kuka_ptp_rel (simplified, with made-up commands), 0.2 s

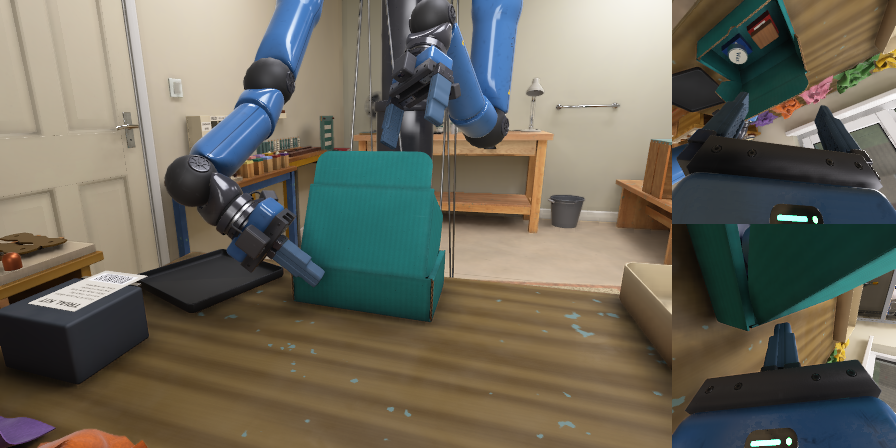R joints 1 38 30 52 -81 -21, 591 -54 62, -8 78 -62, -6 61 79, 0. L joints -26 -3 136 -10 -97 -24, 454 67 266, 60 -9 -80, 59 72 37, 94. Torso joints 711. Base. Camera 1119 135 288, -93 -27 -26, -27 96 -2

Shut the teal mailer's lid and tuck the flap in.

R: PTP_REL {A1 -1.30, A2 -1.67, A3 3.20, A4 0.14, A5 0.05, A6 1.95}
L: PTP_REL {A1 -1.70, A2 8.79, A3 -6.88, A4 -1.04, A5 -5.23, A6 -5.45}
